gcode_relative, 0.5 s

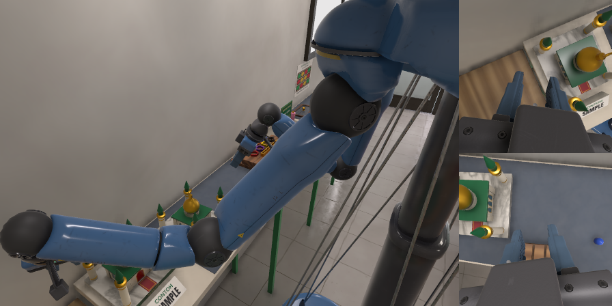R 459 -48 203, 47 13 -87, 28 -96 1, 34. L 558 545 205, 42 -28 -87, -56 -83 0, 34. Base. Camera -8 714 754, 47 -72 -50, -84 -54 -1

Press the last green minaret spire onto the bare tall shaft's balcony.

M2
